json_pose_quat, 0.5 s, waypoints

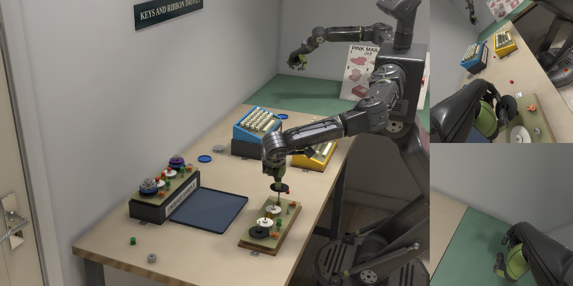R 523 -457 999, 0 0 -100, 94 -33 1, 9, tips 17 30 106, 18 65 108, 6 43 74, -10 40 66, -22 39 59. L 307 586 912, 1 -2 -100, -25 97 -2, 6, tips 18 -31 107, 18 -60 109, 6 -45 63, -10 -42 56, -22 -42 51. Base. Camera -46 1935 1687, 36 -84 -41, -92 -39 0
{"right": {"position": [0.523, -0.457, 0.999], "rotation": [0.002, 0.816, 0.579, 0.001], "gripper": 0.009, "thumb": [0.017, 0.030, 0.106], "index": [0.018, 0.065, 0.108], "middle": [0.006, 0.043, 0.074], "ring": [-0.010, 0.040, 0.066], "little": [-0.022, 0.039, 0.059]}, "left": {"position": [0.307, 0.586, 0.912], "rotation": [0.002, -0.125, 0.992, -0.008], "gripper": 0.006, "thumb": [0.018, -0.031, 0.107], "index": [0.018, -0.060, 0.109], "middle": [0.006, -0.045, 0.063], "ring": [-0.010, -0.042, 0.056], "little": [-0.022, -0.042, 0.051]}, "base": [0.000, 0.000, 0.000]}

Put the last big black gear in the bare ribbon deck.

{"right": {"rotation": [0.002, 0.816, 0.579, 0.000], "ring": [-0.010, 0.041, 0.065], "little": [-0.021, 0.039, 0.059]}, "left": {"position": [0.305, 0.590, 0.909], "rotation": [0.011, -0.125, 0.991, -0.036], "gripper": 0.000, "thumb": [0.018, -0.035, 0.104], "index": [0.020, -0.054, 0.105], "middle": [0.006, -0.044, 0.063], "little": [-0.021, -0.041, 0.052]}}
